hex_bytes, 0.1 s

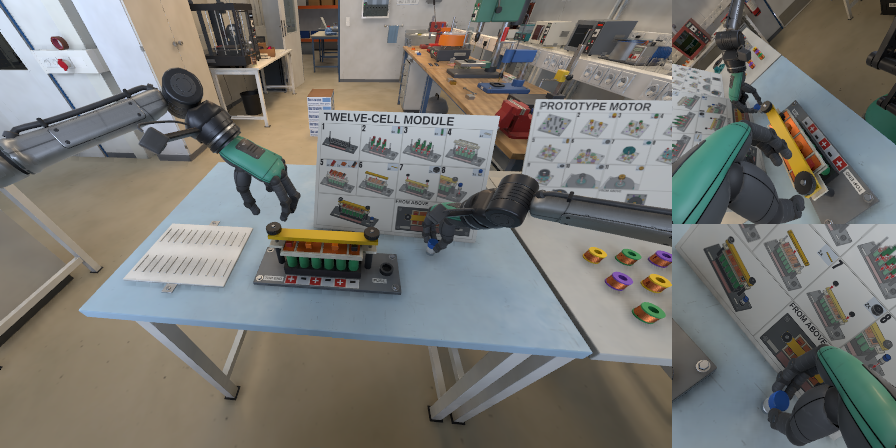R 225 412 392, -1 100 0, -18 -1 98, 16, tips 16 30 124, 24 61 125, 6 61 125, -10 40 60, -21 39 55. L -131 289 363, 0 100 1, -98 0 18, 44, tips 16 -18 124, 24 -76 126, 6 -76 125, -10 -40 66, -22 -39 59. Base. Head 6 35. Camera 451, -1 67 74, 100 1 0

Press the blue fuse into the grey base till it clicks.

80E7F87EE800800800FCE80080080080080080080080080080180B7ED7FA80E7F18008008008008008008A9800800800800800800800800800800800800800800800800800800800800
